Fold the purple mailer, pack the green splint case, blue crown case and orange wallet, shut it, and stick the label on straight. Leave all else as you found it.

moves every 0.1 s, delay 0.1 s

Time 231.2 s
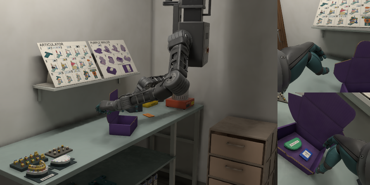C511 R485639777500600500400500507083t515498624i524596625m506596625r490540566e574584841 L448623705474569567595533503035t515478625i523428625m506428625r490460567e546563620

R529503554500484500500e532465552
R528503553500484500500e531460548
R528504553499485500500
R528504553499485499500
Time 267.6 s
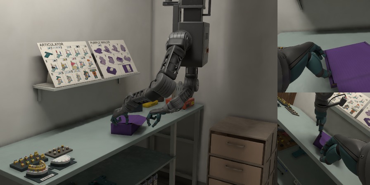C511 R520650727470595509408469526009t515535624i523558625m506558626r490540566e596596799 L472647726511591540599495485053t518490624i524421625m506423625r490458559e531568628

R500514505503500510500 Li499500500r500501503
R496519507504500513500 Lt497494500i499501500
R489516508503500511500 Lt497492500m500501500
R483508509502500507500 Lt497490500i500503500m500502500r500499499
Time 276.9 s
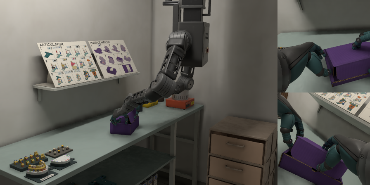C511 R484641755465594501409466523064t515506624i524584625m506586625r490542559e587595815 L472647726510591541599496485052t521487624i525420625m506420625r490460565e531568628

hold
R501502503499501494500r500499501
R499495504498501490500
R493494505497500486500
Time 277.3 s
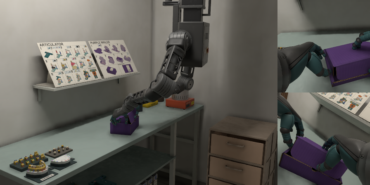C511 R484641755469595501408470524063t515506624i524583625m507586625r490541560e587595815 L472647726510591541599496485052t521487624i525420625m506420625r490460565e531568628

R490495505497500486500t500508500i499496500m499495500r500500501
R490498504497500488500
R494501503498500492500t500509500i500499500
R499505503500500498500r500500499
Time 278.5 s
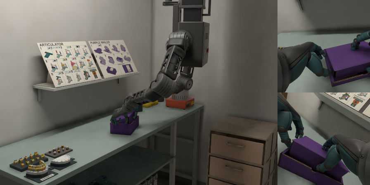C511 R483643756470595501407471523062t515505624i524581625m506584626r490541561e586595814 L472647726510591541599496485051t521486624i525419625m506420625r490460565e531568628

R504503501501500502500t500508500i500497500m500495499r500500499
Rt500506500m500495499r500500498
Rt500505500i500498500m500496500
Rt500503500i500499500m500497500
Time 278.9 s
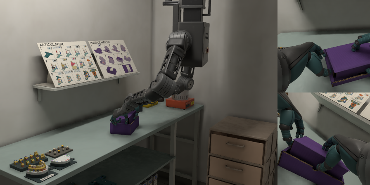C511 R484644756467594502408467523060t515507624i524581625m506584625r490541561e587595815 L472647726510591541599496485051t521486624i525420625m506420625r490460565e531568628

R510500499501501497500t500502500i500499500m500499500
R522497496504502493500t500501500i500499500m500500499r500500501
R529498493504502490500t500497500i500502500m500502500
R527503494502501489500t500498500e505501496
R520508496499500489500
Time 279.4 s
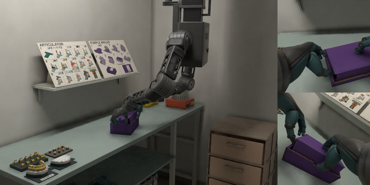C511 R489643754473596506407473523062t515508624i524583625m506585625r490541561e589596813 L472647726510591541599496485052t521487624i525420625m506420625r490460565e531568628

R515510498498500491500
R511510499498500492500
R508510500499500493500
R505509501499500495500m500497500
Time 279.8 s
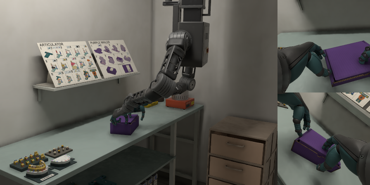C511 R496646753485599504404485524065t515506624i524583625m507588625r490541561e590596812 L472647726510591541599496485051t521487624i525420625m506420625r490460565e531568628

R504507501
R503505501
Rm499497500
hold
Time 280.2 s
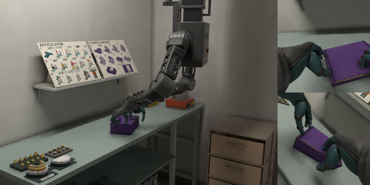C511 R497648752489599503404489524064t515506624i524583625m507587625r490541561e590596811 L472647726510591541599496485052t521487624i525420625m506420625r490460565e531568628

R503502501m500497500
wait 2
R503498501
R504493502m500496500
R505482503i500503500m500499500
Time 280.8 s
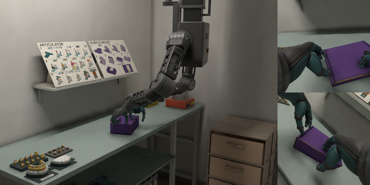C511 R497648752490599503404489524063t515506624i524583625m506585625r490541561e590596811 L472647726510591541599496485051t521487624i525420625m506420625r490460565e531568628

R507474505t500501500m500501500r500499502
R506480504m500502500r500499504
Rm500502500
hold
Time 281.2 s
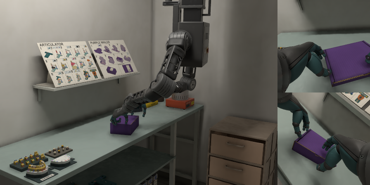C511 R498640753490599503404489524064t515507624i524586625m506585625r490540564e591596813 L472647726510591541599496485051t521487624i525420625m506420625r490460565e531568628

Rr500500501
R502500501r500500501
hold
hold
R502500501
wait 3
Ri499501500m500499500
Rt500496501i498506501m499489498
Rt500489501i495513501m499467480
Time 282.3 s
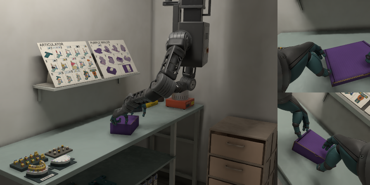C511 R498639753490599503404489524064t515507624i524586625m506586625r490540566e591596813 L472647726510591541599496485051t521487624i525420625m506420625r490460565e531568628

Rt500484499i494515499m499461461
Rt500486498i494512497m500471458
Rt500491498m500491472
Rm501498489
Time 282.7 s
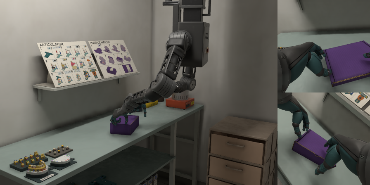C511 R498639753490599503404489524066t515492624i518600626m505546589r490540566e591596813 L472647726510591541599496485051t521487624i525420625m506420625r490460565e531568628

Ri499505498m501499494
Rm501499496
R503499506501501501500t500512501i499494500 L507514500
R505494524504505506500t500516501i500489500 L507506499498500500500t494501500i499500500m500499500
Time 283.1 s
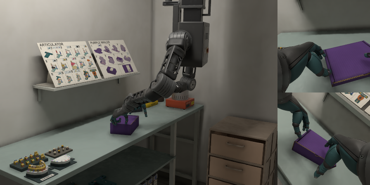C511 R498639753490599503404489524070t515488623i516601625m506543576r490540566e591596813 L472647726510591541599496485051t521487624i525420625m506420625r490460565e531568628

R507489544507509511500t500515501i500491500 L506499500498502499500t494502500i499499500m500498500r500500501
R508486554508512515500t500512500 L503493505499508498500t497503500i499499500m500497500
R506485555509512516500t500514500i500493499 L497489511500513497500i499499500
R505485554509512516500t500513500i500490500 L492489513500517497500
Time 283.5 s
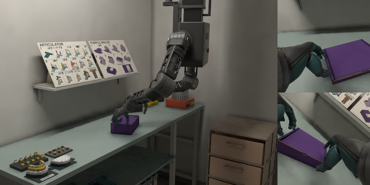C511 R500636765480598510407478531048t515503624i515590626m506544575r490540566e598595820 L474647726512591539598494483054t515487624i524418625m506419625r490460565e530566627

R505486554509512515500t500511500i500490500 L493492514500518496500
R506487555509513514500t500509500i500489500e513490524 L494494515500518496500
R505490555509514514500t500508500i500488500 L494494515500518496500
R504497556508515512500t500498500i500498500 L494494515500518496500
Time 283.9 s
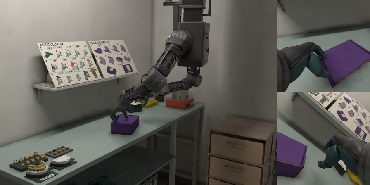C511 R502629790462588529423453542027t515519624i515578626m506544575r490540566e605591830 L471643732526590534590490458056t515489624i523417625m506417625r490460566e518561629

R504505556507517510500t501511497i501487497m500500498r500500499 L494493515500518496500
R503510557506519508500t500503500i500495500m499500500r500500501 L495494515500518495500
R503512557506520507500r500500501e499499503 L495494514501517496500e479496517
R503513557506520507500t500503500i500496500r500501500e495500502 L498496510501511497500
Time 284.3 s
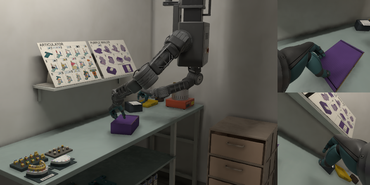C511 R503629814458578546442438552013t516527623i516566624m506544573r490540566e608589835 L470640737539588526576485437056t515489624i523417625m506417625r490460566e507558635

R503513557506519507500t502521494i503479493m500500497r500500497e493501501
R503514556505519507500t499500500i499501500m501500500r500500499e492502498
R503512551505518506500e491503497
R501507532503511504500m500500502r500500502 L499500500
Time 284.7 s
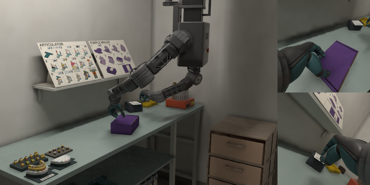C511 R505634837465570562463429560000t516538621i517554622m506543572r490540565e606589836 L469639740544587522569483430056t515489624i523417625m506417625r490460566e504557638

R500503512r500500501
R501501501500501500500
hold
Rt500501500i500499500 Lt500498500i500501500m500501500
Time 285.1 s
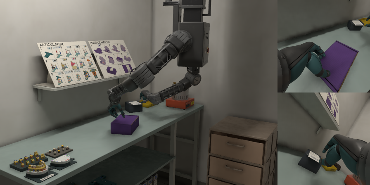C511 R506636846469567568472426561014t515527624i515567626m506544574r490540566e604589835 L469639740544587522569483430056t515489624i523417625m506417625r490460566e504557638

R496509506502500501500 Lt500488500i500512500m500512500
R491524515504500502500 Lt500488500
R488531523505500502500 Lt500489500i500512500m500512500
R488527525505500502500 Lt500490500i500512500m500511500
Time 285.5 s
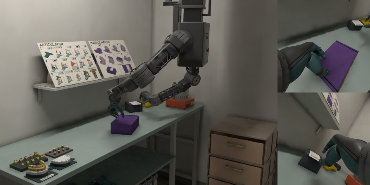C511 R504640849469565570474424559013t515527624i515566626m506544574r490540566e602590834 L469639740544587522569483430039t515480624i524426626m506426625r490460566e504557638

R489518524 Lt500491500i500506500m500505500
R490510520501500501500 Lt500497500i500506500m500505500
R491503518 Lt500499500i500501500m500501500
R493501518 Lt500497499i500504499m500503499
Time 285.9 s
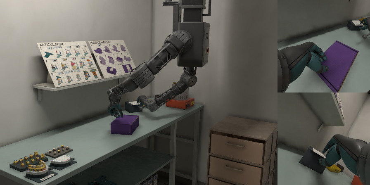C511 R500647857468561573475421555012t515527624i515566626m506544574r490540566e595591833 L469639740543587522569483430021t515471625i524435626m506435625r490460566e504557638

R494500514 Lt499500500i500501500m500501500
R497500507 Lt500494498i500504499m500503499
Lt501489496i499506498m500505498r500500497
Lt500497500i500501500m500501500r500499500
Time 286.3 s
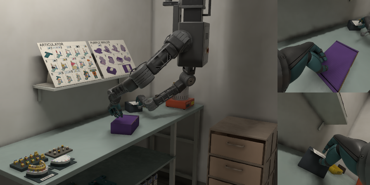C511 R497648864468561573475421556012t515527624i515566626m506544574r490540566e594590834 L469639740543587522569483430016t515469624i524439625m506437625r490460566e504557638

Lt500496499i500501499m500502499r500499498
Lt500494498i500502499m500503499r500500497
Lt500505502i500496501m500498502r500500502
R499500499 Lm500497502
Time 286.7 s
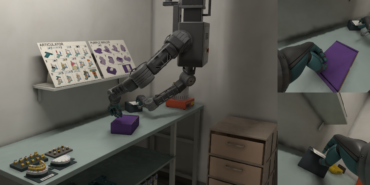C511 R497648863468561572475421556012t515527624i515566626m506544574r490540566e594590834 L469639740543587522569483430005t515462622i523442624m506441623r490459563e504557638

R498500499 Lm500496502
Lr500500501
hold
hold
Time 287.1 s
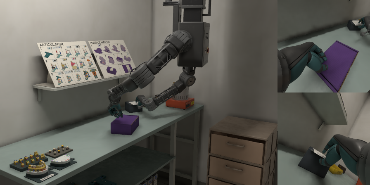C511 R497648863468561572475421556012t515527624i515566626m506544574r490540566e594590834 L469639740544587522569483430016t515469625i523437625m506438625r490460566e504557638

Rt500504500i500495500
hold
Rt500504500i500494500
Rt500504500i500494500
Rt500504500i501494500
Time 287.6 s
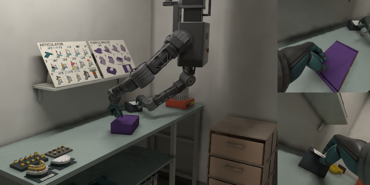C511 R497648863468561572475421556006t515531624i515561626m506543574r490540566e593590834 L469639740543587522569483430016t515469625i523437625m506438625r490460566e504557638

Rt500504500i501494500
Rt500504500i501494500
Rt500504500i501494499
Rt500504500i500498499
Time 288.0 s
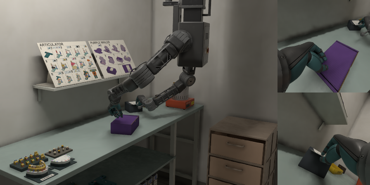C511 R497648863468561572475421556000t515536624i516555626m506543574r490540566e593590834 L469639740544587522569483430016t515469625i523437625m506438625r490460566e504557638

Rt501505498i501493497m500500499
Rt501511496i502486495m500500497r500500497
Rt502515494i504480492
Rm500500497r500500497
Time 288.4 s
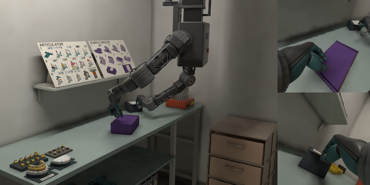C511 R497648863468561573476420555000t515539623i516553626m506544573r490540565e593590834 L469639740543587522569483430016t515469625i523437625m506438625r490460566e504557638

Rm500500497r500500497
Rt501512495m500500497
Rm500500497r500500497
Ri503483493m500500497r500501497
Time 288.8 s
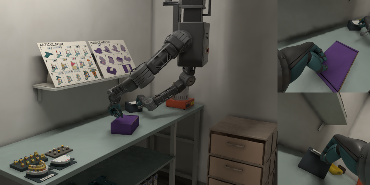C511 R497647863467560573476420555000t515540623i516552626m506544569r490540561e593590834 L469639740543587522569483430016t515469625i523437625m506438625r490460566e504557638

hold
Rm500500497r500501497
R500502497
R502501492500500500500i499482492m500500497r500501498e500500500
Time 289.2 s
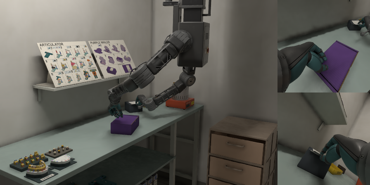C511 R497647864468560573476420555000t517539623i521552626m506544566r490542558e594590834 L469639740544587522569483430016t515469625i523437625m506438625r490460566e504557638

R506499485e503500499
R511495477
R515490471499500499500t502512496m500501499r500501499
R514482474
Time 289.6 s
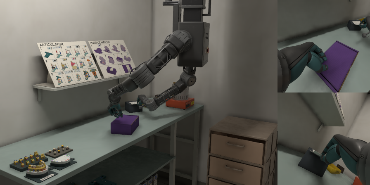C511 R500646858468560573476420555000t515540623i517551625m506544563r490542556e595590834 L469639739544587522569483430016t515469625i523437625m506438625r490460566e504557638

R511474475i503484493
R511465475
R510457475e515496507
R507454473501498500500e512496508
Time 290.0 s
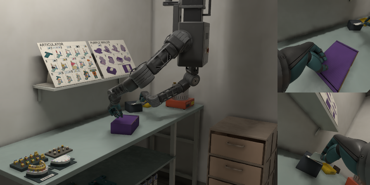C511 R504634848468560573476420555000t515540623i517550625m506545563r490543555e602590834 L469639740544587522569483430016t515469625i523437625m506438625r490460566e504557638

R503458467501495500500e508497504
R497473458501490501500e503500498
R491488450501485501500e498503494
R487498446501483501500e494505491
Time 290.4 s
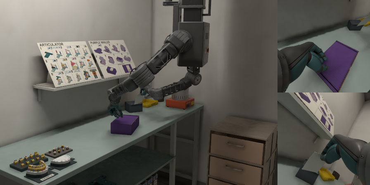C511 R504620833461560570471420552000t515540623i517550625m506545563r490543555e605589835 L469639740543587522569483430016t515469625i523437625m506438625r490460566e504557638

R486500445501482501500e492505490
R485500445501482501500e491504490
R485500445501482501500e490504490
R486500446500482501500e489504490
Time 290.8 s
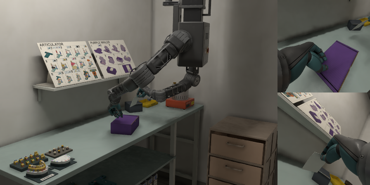C511 R498620811444558559460419542000t515540623i517550625m506545563r490543555e602591831 L469639740543587522569483430016t515469625i523437625m506438625r490460566e504557638

R486501446500482501500e488504491
R486500446501482501500e487504491
R485500446501481501500t503511496e485504490
R485500446501481501500e484503490
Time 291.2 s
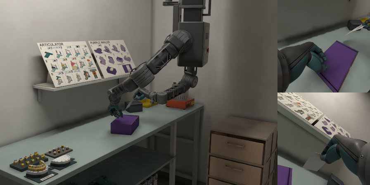C511 R492620788431557544452418531000t515540623i517550625m506545563r490543555e597593827 L469639740544587522569483430016t515469625i523437625m506438625r490460566e504557638

R485500447500482501500e483503489
R485500446500482501500e481502488
R486500449501483501500e481502489
R491500465501488500500
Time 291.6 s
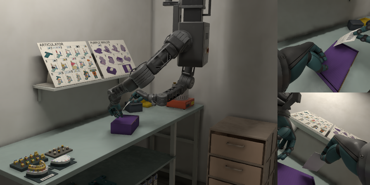C511 R486620768422556529448417519000t515540623i518550625m506545563r490543555e590594822 L469639740543587522569483430016t515469625i523437625m506438625r490460566e504557638

R496500485500494500500
hold
hold
hold
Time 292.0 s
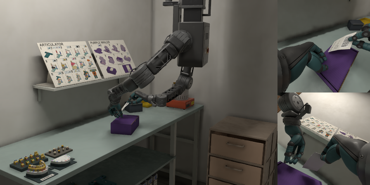C511 R483620759419555520446417513000t515540623i518550625m506545563r490543555e587594820 L469639740543587522569483430016t515469625i523437625m506438625r490460566e504557638

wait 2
R500500501
Rt504512495
R500500501
hold
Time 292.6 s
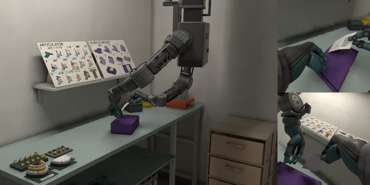C511 R483620759419555520446417513000t515540623i518550625m506545563r490543555e587594820 L469639740543587522569483430016t515469625i523437625m506438625r490460566e504557638

hold
hold
R496505501496505501500
R493511502492509502500
R491514501490511503500
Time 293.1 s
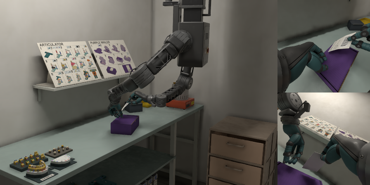C511 R482621760419555522448417517000t516540623i518550625m506545563r490543555e587594819 L469639740544587522569483430016t515469625i523437625m506438625r490460566e504557638

R491513502491510503500
R494508502494507502500
hold
hold
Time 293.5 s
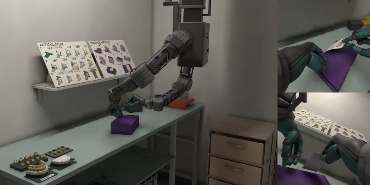C511 R479625761420555525453417532000t516540623i518550625m506545563r490543555e584596810 L469639740543587522569483430016t515469625i523437625m506438625r490460566e504557638

hold
hold
R501506500
R503511500
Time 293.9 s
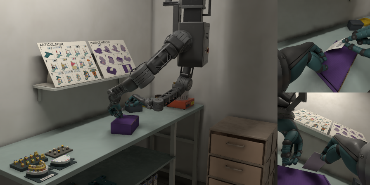C511 R479625761420555525453418532000t516540623i518550625m506545563r490543555e584596810 L469639740543587522569483430016t515469625i523437625m506438625r490460566e504557638

R507515498
R511516497
R513517497
R513517497
